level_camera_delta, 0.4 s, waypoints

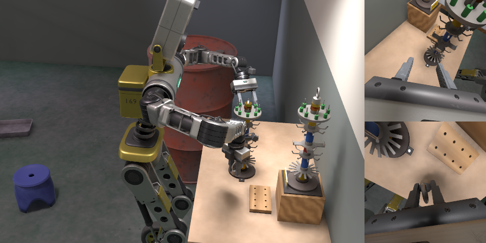R 219 1087 1429, 3 100 2, 64 -1 -77, 26. L 304 958 1734, 19 68 -70, -97 0 -26, 56. Base. Camera 1205, 0 52 86, 100 -1 0

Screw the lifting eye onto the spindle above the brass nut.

R507339526502475494474 L500499500500500500500 B500500500
